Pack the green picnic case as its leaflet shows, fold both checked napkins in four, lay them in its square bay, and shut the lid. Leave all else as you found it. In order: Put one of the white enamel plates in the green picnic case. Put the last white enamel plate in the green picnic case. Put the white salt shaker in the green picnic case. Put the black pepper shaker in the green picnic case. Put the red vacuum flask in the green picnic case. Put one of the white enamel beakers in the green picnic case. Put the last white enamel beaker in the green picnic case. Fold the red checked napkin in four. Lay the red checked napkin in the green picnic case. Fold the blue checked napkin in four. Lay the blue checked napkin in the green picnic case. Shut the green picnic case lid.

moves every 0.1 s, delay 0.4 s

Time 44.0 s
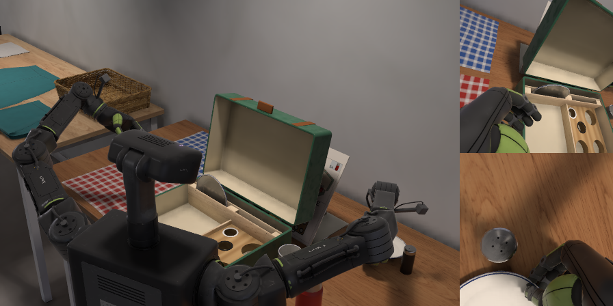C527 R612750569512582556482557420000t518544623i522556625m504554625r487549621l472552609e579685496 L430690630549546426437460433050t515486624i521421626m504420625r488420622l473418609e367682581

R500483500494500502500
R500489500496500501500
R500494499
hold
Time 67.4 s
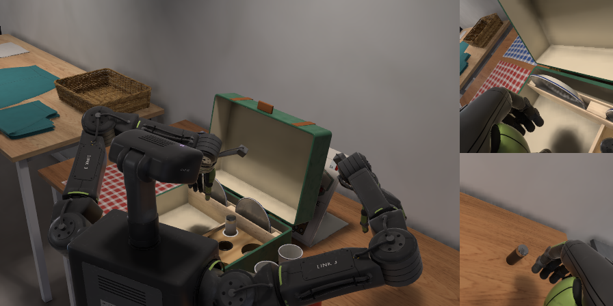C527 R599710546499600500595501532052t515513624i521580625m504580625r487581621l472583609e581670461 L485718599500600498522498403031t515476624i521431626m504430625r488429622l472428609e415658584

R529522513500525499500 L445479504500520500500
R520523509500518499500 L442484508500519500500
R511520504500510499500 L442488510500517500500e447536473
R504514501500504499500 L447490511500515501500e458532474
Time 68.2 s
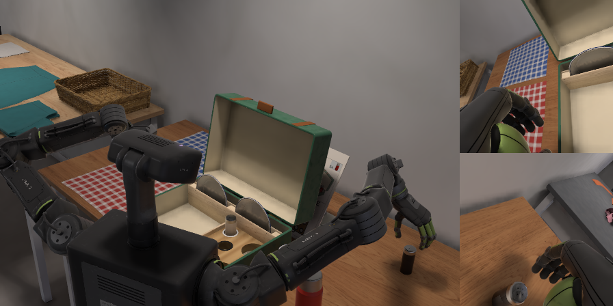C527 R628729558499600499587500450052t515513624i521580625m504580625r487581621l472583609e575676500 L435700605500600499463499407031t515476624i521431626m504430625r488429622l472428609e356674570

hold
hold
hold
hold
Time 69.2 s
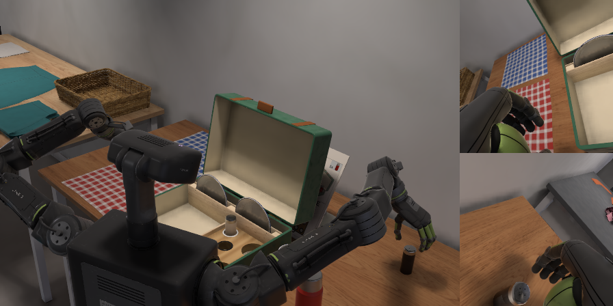C527 R628730558500600500586500450052t515513624i521580625m504580625r487581621l472583609e575677501 L426698608500600499455499411031t515476624i521431626m504430625r488429622l472428609e348682564

R502514501e503512500
R501515500
R501514499
R500510499
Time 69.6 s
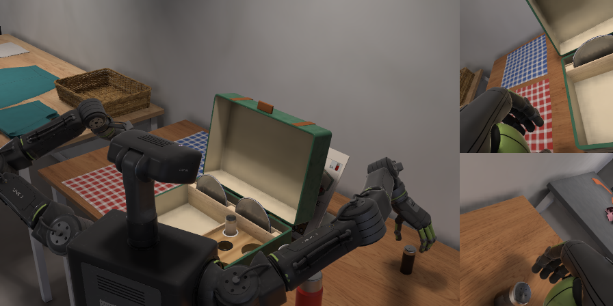C527 R629732559500600500586500450052t515513624i521580625m504580625r487581621l472583609e575677501 L426698607500600499455499411031t515476624i521431626m504430625r488429622l472428609e349682564

R499505499
R499501499
hold
hold
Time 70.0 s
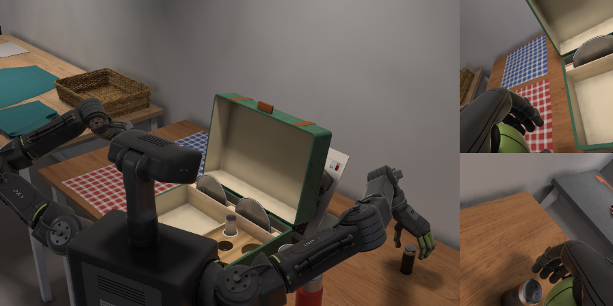C527 R629737559500600500586500450052t515513624i521580625m504580625r487581621l472583609e576681501 L426698607500600499455499411031t515476624i521431626m504430625r488429622l472428609e349682564

Rt500513500i500488500m500488500r500488500l500486500
hold
Rt500512500i500488500m500488500r500488500l500487500
Rt500510500i500490500m500493500r500493500
Rt500497500i500501500l500495500
Rt500504498i499498499m500500499r500496500
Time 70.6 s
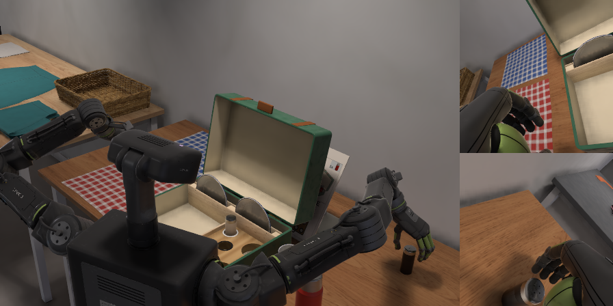C527 R629739559500600500586500450046t515516624i521577625m504577625r487578621l472579609e576682501 L426698607500600499455499411031t515476624i521431626m504430625r488429622l472428609e349682564

Rt501514496i499494498m500499499r500498500
Rt502520495i500491498m500497499
Ri500490498m500496499
Ri500488497m500494498r500498500l500499500
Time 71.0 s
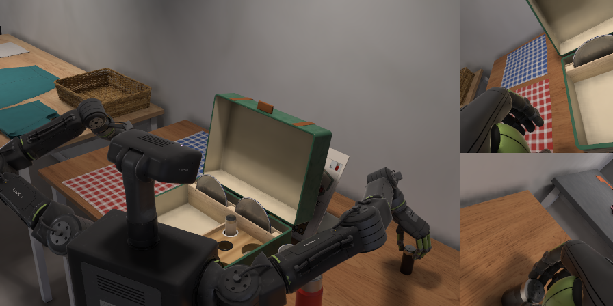C527 R629739559500600500586500450028t515524625i521568626m504566626r487565621l472566609e576682501 L426698607500600499455499411031t515476624i521431626m504430625r488429622l472428609e349682564

Rm500493498
Ri499488497
hold
R500496499
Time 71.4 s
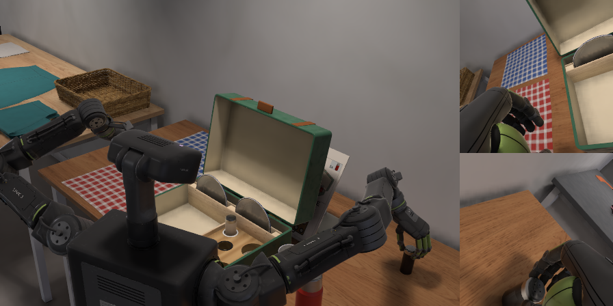C527 R629739559500600500586500450026t515527624i521568626m504567625r487563621l472564609e576682501 L426698607500600499455499411031t515476624i521431626m504430625r488429622l472428609e349682564

R500490499
R496480500500499500500
R490470500
R479464501500498500500t501518495i499488497m501494498
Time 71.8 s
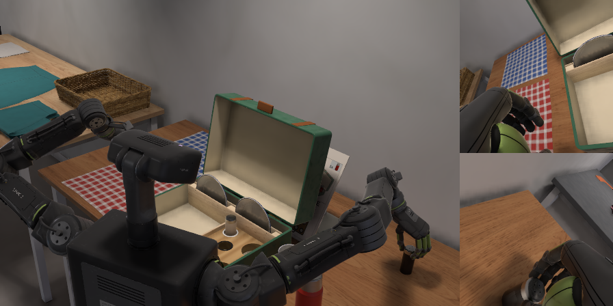C527 R629739559500600500586500450025t515526624i521568626m503566625r487561621l472563609e576682501 L426698607500600499455499411031t515476624i521431626m504430625r488429622l472428609e349682564

R467463503500496500500t501520494i499487496
R457463504500494500500
R451463505500494500500m501493497
R448463505500494500500t502520494
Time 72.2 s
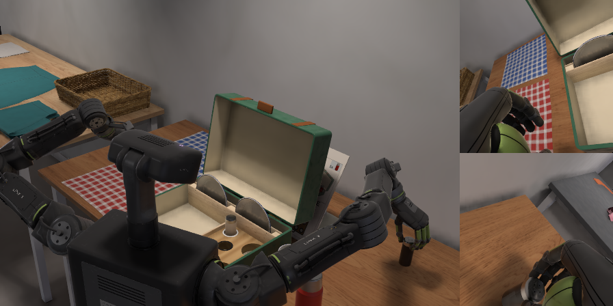C527 R627730559500600500587500451025t515526624i521568626m503566625r487561621l472563609e575678500 L426698607500600499455499411031t515476624i521431626m504430625r488429622l472428609e349682564

R447464505500494501500
R448465505500494501500e486476501
R448465506500494501500e480470504
R446468506500493501500e478470505
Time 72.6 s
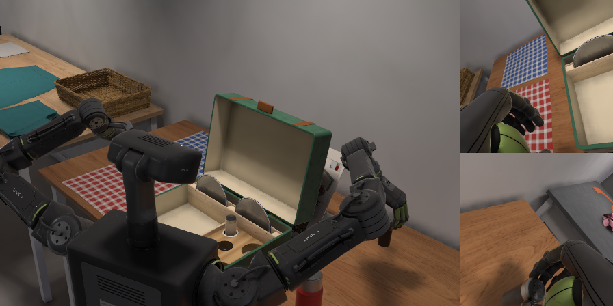C527 R611716561501600500590500457025t515526624i521568625m504566625r487561621l472563609e574669496 L426698607500600499455499411031t515476624i521431626m504430625r488429622l472428609e349682564

R444475506500492501500e477472505
R442483506500490500500e476475506
R441490507500489500500e474477507
R440496507500489501500e476482510
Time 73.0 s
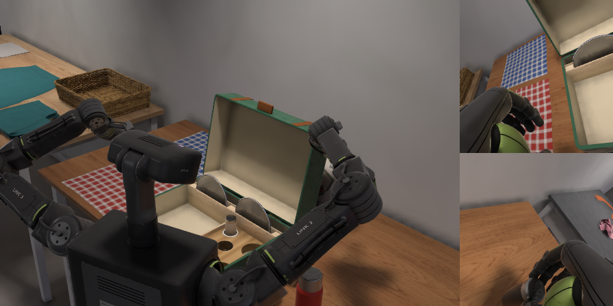C527 R585699564500600501594500467025t515526624i521568625m504566625r487561621l472563609e568658496 L426698607500600499455499411031t515476624i521431626m504430625r488429622l472428609e349682564

R439500507500489501500e476486513
R440505507500490501500e471485514
R442511507500492501500e469488517
R444518507500495501500e471495522
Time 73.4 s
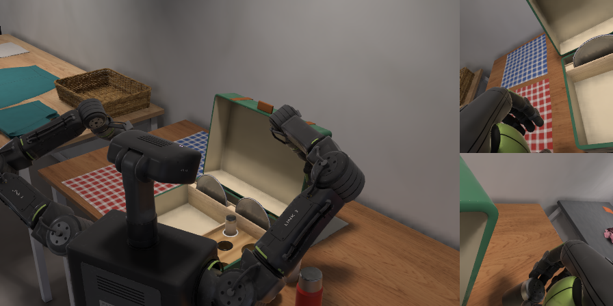C527 R560694568501600501598499481025t515526624i521568625m504566625r487561621l472563609e558647498 L426698608500600499455499411031t515476624i521431626m504430625r488429622l472428609e349682564

R445524508500496501500e472502526
R446526508500497500500e470505528
R446527508500497500500e467508529
R451527507e470511527
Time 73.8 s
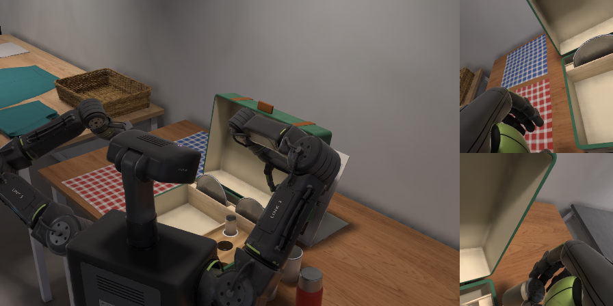C527 R534697571500600501600500494025t515526624i521568625m504566625r487561621l472563609e546641504 L426698608500600499455499411031t515476624i521431626m504430625r488429622l472428609e349682564

R459529505500498501500e482521529
R472530503e497530528
R487531501e506534524
R496527499t503520494m500493498e508529518
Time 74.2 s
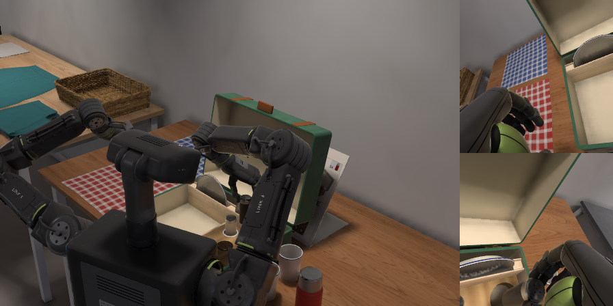C527 R510709575501600500600499499025t515526624i521568625m504566625r487561621l472563609e533642516 L426698608500600499455499411031t515476624i521431626m504430625r488429622l472428609e349682564

R499519498e507521511
R500510499e504512506
hold
R500499499
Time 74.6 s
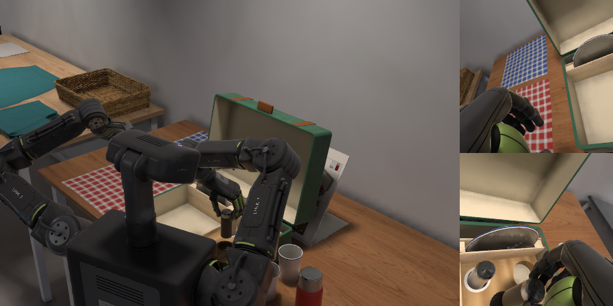C527 R500723577500600500600500500025t515526624i521568625m504566625r487561621l472563609e529654528 L426698608500600499455499411031t515476624i521431626m504430625r488429622l472428609e349682564

hold
hold
hold
hold
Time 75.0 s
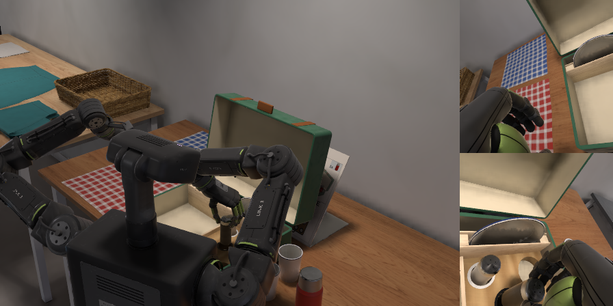C527 R500727577500600500600500500025t515526624i521568625m504566625r487561621l472563609e532660531 L426698608500600499455499411031t515476624i521431626m504430625r488429622l472428609e349682564

R501499499
hold
hold
R501499498
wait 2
R500501498
R499502498501500500500
R498503497
R498503497501500501500
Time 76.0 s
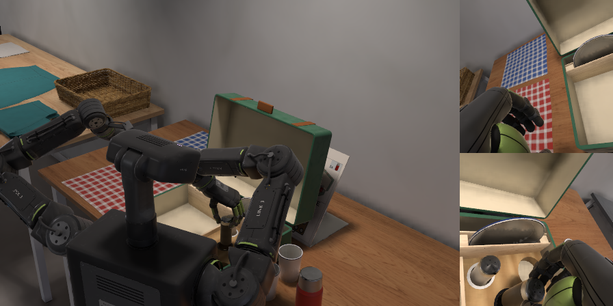C527 R500727577500600500600500500025t515526624i521568625m504566625r487561621l472563609e532660531 L426698608500600499455499411031t515476624i521431626m504430625r488429622l472428609e349682564

R499504497
R501504498
R501505499
R500505499e502509504
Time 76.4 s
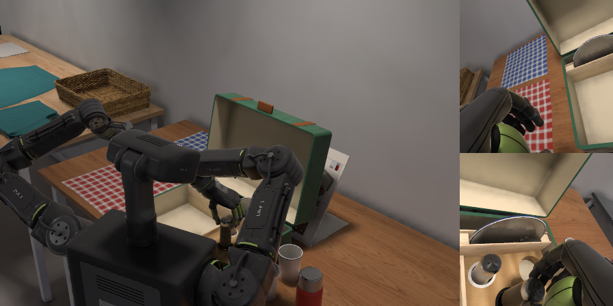C527 R499728577500600501600500500025t515526624i521568625m504566625r487561621l472563609e532660531 L426698608500600499455499411031t515476624i521431626m504430625r488429622l472428609e349682564

R500505499
R501504499
R501505498e501506503
R500505498e502509504
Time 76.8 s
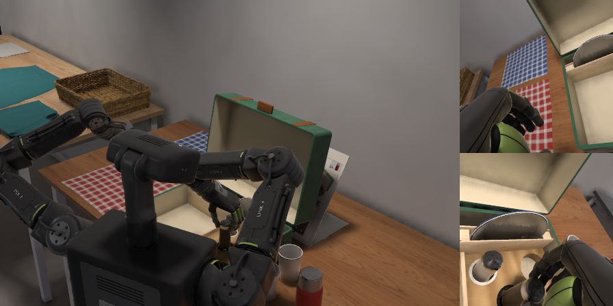C527 R499730576499600501600501500025t515526624i521568625m504566625r487561621l472563609e532661531 L426698608500600499455499411031t515476624i521431626m504430625r488429622l472428609e349682564

R501504499e501508503
R501504499
R500505499
R500505498
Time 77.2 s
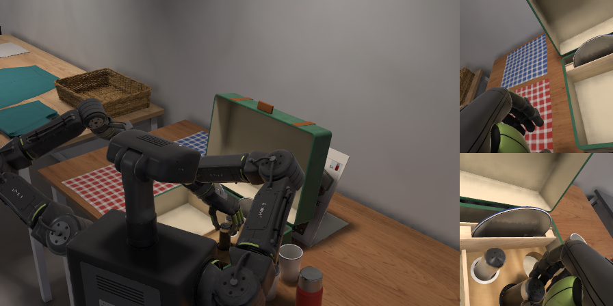C527 R499733576499600501600501500025t515526624i521568625m504566625r487561621l472563609e533664533 L426698608500600499455499411031t515476624i521431626m504430625r488429622l472428609e349682564

R500505498
R501504499
R501504499
R500505499
